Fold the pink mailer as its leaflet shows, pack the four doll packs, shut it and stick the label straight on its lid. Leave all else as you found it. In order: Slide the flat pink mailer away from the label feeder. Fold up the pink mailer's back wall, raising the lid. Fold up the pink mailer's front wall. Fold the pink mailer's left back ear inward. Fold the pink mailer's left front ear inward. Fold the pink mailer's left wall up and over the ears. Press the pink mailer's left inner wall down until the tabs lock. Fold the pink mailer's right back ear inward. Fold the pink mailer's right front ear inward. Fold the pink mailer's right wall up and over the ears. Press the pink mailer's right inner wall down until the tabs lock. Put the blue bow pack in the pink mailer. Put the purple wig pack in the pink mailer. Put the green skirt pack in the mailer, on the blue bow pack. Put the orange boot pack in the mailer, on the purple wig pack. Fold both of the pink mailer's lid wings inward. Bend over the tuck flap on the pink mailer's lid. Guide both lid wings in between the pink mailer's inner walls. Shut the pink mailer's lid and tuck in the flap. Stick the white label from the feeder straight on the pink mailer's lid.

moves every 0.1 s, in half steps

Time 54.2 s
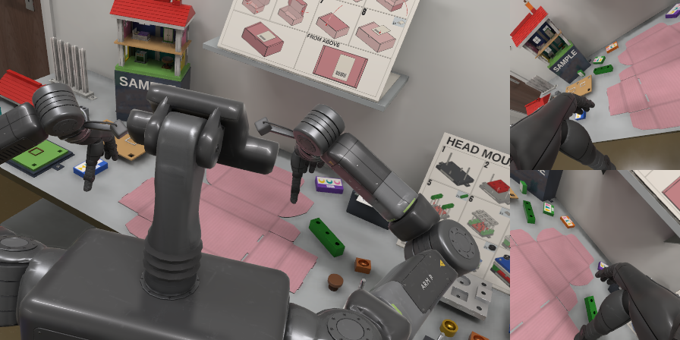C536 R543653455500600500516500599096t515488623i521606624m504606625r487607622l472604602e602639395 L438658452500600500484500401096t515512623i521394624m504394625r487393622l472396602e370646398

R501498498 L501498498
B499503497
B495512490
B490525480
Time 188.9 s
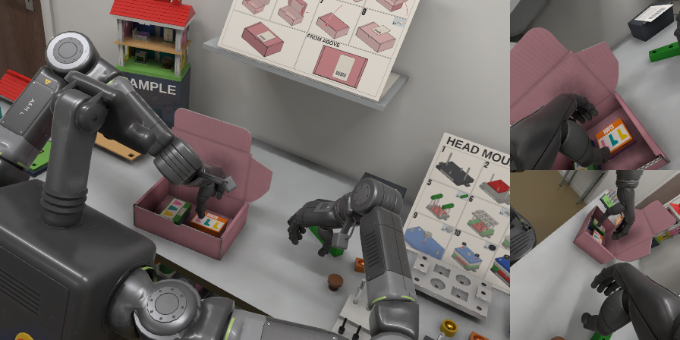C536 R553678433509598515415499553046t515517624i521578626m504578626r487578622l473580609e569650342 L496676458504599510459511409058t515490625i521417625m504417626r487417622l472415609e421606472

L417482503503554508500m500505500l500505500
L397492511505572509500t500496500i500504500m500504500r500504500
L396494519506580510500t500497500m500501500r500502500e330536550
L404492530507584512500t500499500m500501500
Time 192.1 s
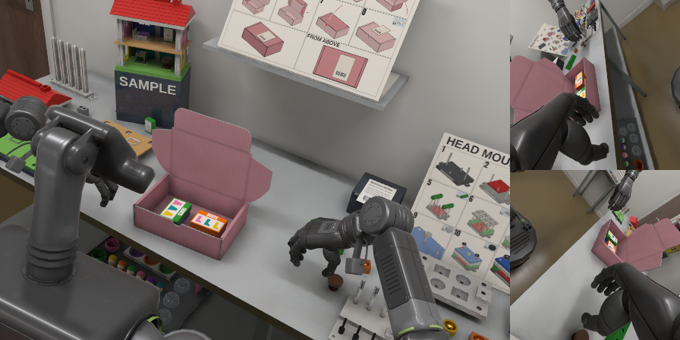C536 R554678418507598516410500543046t515517624i521578626m504578626r487578622l473580609e579650329 L431678451502598518400500509046t515484625i521423626m504423626r488422622l472420609e332643431

hold
R498496499 L498496499
R497484496e499498502 L497484496e499500502
R498466495503500499500e496492503 L498468495503500499500e501496503
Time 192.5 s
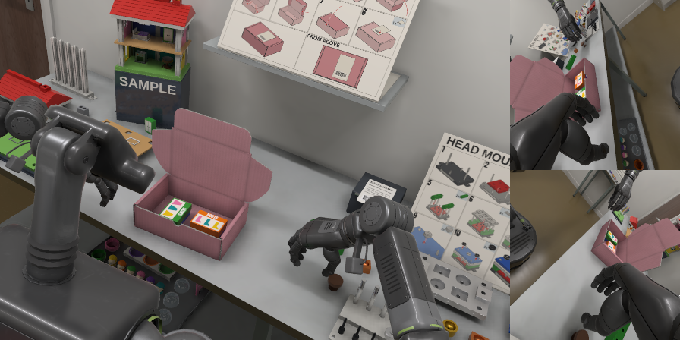C536 R554678418507599515410500543046t515517624i521578626m504578626r487578622l473580609e580650330 L431678452502598517400500509046t515484625i521423626m504423626r488422622l472420609e332643431

R498450495e496484505 L498452495e505490503
R498442495e495476506 L497444496e507480503
R497448496e494474508 L499448497e506476501
R498452499e492468507 L498452499e505470498
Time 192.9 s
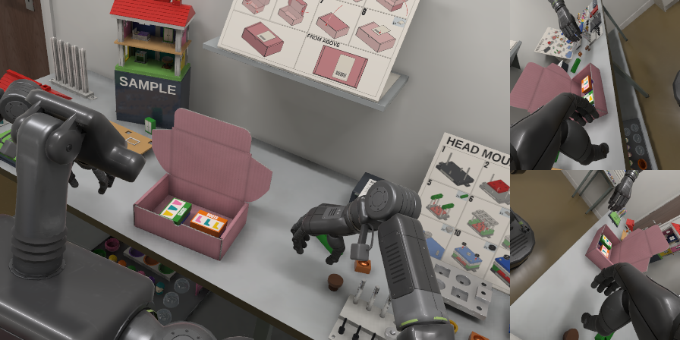C536 R554668417508598517410500543046t515517624i521578626m504578626r487578622l473580609e579646330 L431668451502598519400500509046t515484625i521423626m504423626r488422622l472420609e333640431

R500452500e491464505 L500452500e504464495
R498448499e490460506 L498450499e505462494
R498450499e490464506 L498450499e507464494
R499452502e490464506 L500452500e507464494
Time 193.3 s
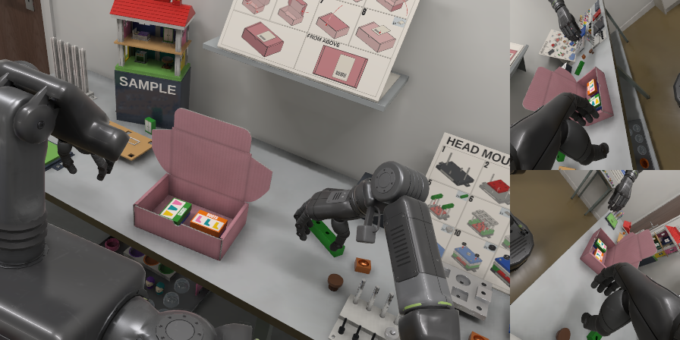C536 R553658417508598517410500543046t515517624i521578626m504578626r487578622l473580609e577638331 L431658451502598518400500509046t515484625i521423626m504423626r488422622l472420609e334633430

R499454502e489468508 L500452500e508466497
R500456500e490472511 L500456500e508472497
R500462500e490482513 L500462500e510482498
R500474500498500499500e489486510 L499474502500500500500e509488495
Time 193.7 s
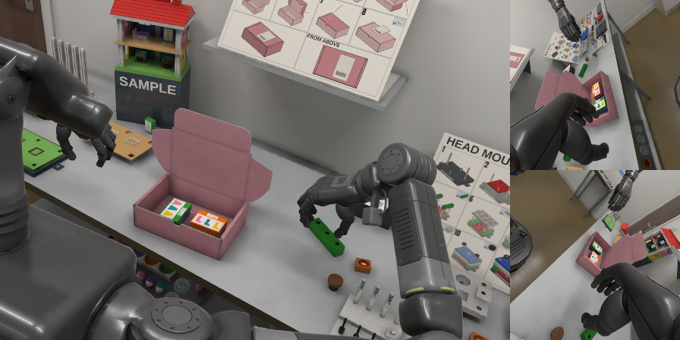C536 R554650418508598516410500543046t515517624i521578626m504578626r487578622l473580609e575633333 L431650451502598518400500509046t515484625i521423626m504423626r488422622l472420609e335627430

R499488502e490500511 Le510502498
Re495506506 L500498500
L499502497497500501500
hold
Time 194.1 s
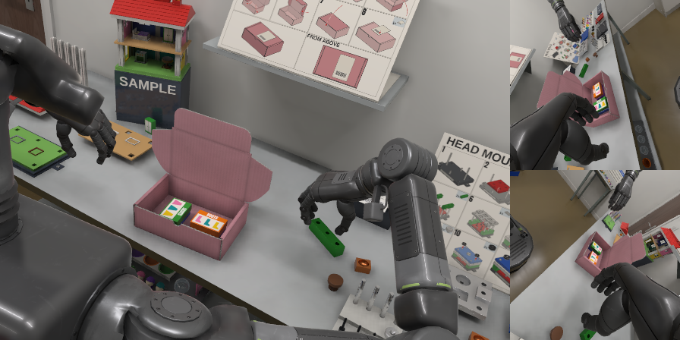C536 R554649418508598515410501543046t515517624i521578626m504578626r487578622l473580609e574633335 L431649452502598517400500509046t515484625i521423626m504423626r488422622l472420609e337628430

L498494499500500500500
R497496496
R491498509506488501500t500502500i500498500m500499500r500498500l500498500 L506496512507516494500t500497500i500502500m500501500r500502500l500502500
R477498534519464502500t500506500i500496500m500498500 L518500533515544487500t500493499i500504499m500502499
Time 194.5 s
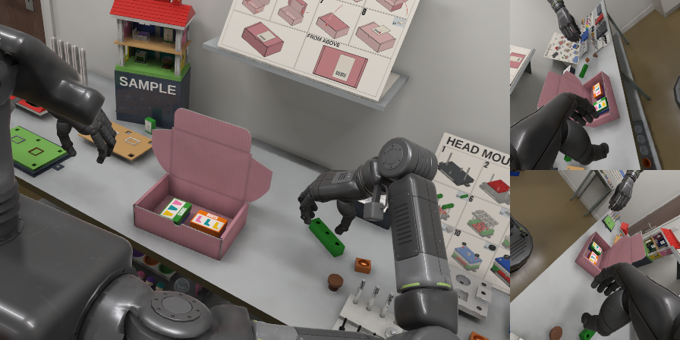C536 R553649419508598517409500541045t515517624i521577626m504577626r487578622l473579609e574633335 L431648452503598518401501512045t515483625i521423626m504423626r488422622l472420609e337628430

R465500561530442503500t500501500i500499500m500499500r500498500 L531502557523570480500t500498500i500501500m500501500l500502500
R456504579536430504500t500505499i500497499m500498499 L537504571526582477500m500501500
R450506591539426503500t500498500i500501500m500499500 L542506580527586475500i500499500
R445504598539426503500 L545506583527586475500
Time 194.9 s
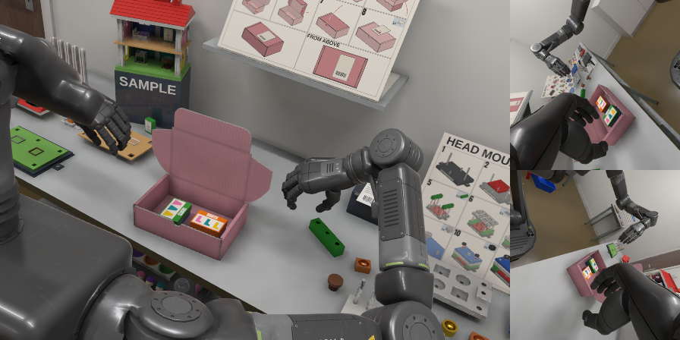C536 R545650433493592538400493499038t515521624i521574625m504575625r487576622l473578609e569638351 L439649465528593526419508559041t515481625i521424625m504424625r488424622l473422609e346634436

R444502600537430502500i500501500 L547504589527582475500t500501500
R446502596532438502500 L547500591526574479500
R453500586526448501500 L547500589524566483500
R460500570520460500500 L542502575520552485500
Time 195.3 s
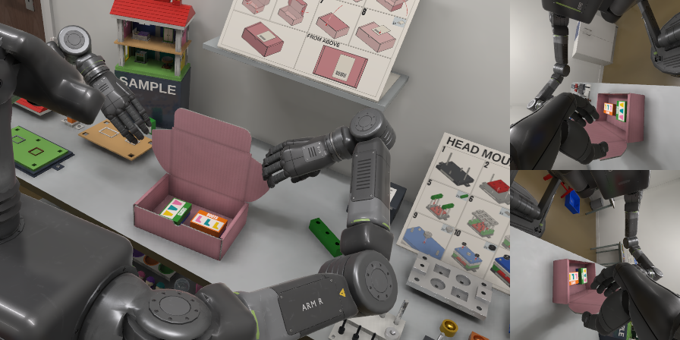C536 R534650453472582549410496456041t515518624i521575625m504575625r487576622l473578609e558637373 L449650483553583518460505591042t515482625i521425625m504424625r488424622l473422609e369636445

R469502552515472501500 L534502558516538490500
R482502529 L519500531509520495500
R491498509505496498500 L506498510
R499496497 L498498499
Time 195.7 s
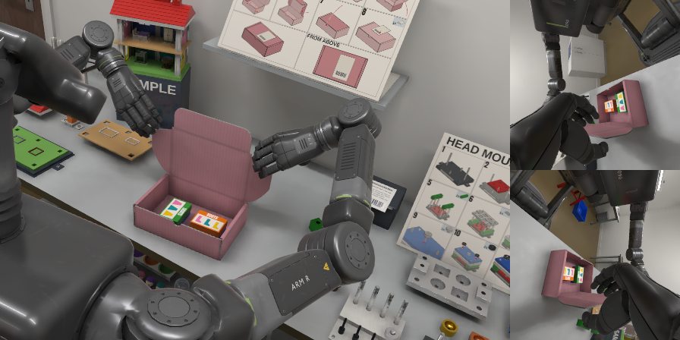C536 R530651460465579550417498445041t515518624i521575625m504575625r487576622l473578609e551634382 L454650490560579513477501597042t515482625i521425625m504424625r488424622l473422609e382632448

hold
hold
hold
hold
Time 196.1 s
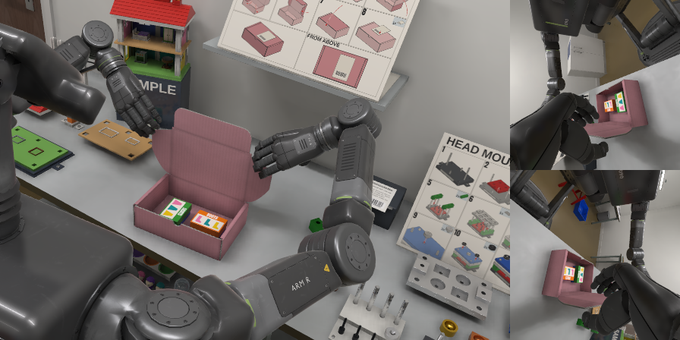C536 R530651460466579551416499445041t515518624i521575625m504575625r487576622l473578609e552635381 L454650490560579514477500597042t515482625i521425625m504424625r488424622l473422609e382632448

L501498498
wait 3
R491516509t500503500i500498500m500496500r500496500l500496500 L513514502503502499500t500496500i500502501m500503500r500504500l500503500e509498500
R483532521t500504500i500496500m500495500r500495500l500494500 L525532503t500494500i500504501m500505500r500505500l500505500
R479542525503500499500t500504500m500495500r500495500 L531540506i500504500m500505500r500505500l500505500
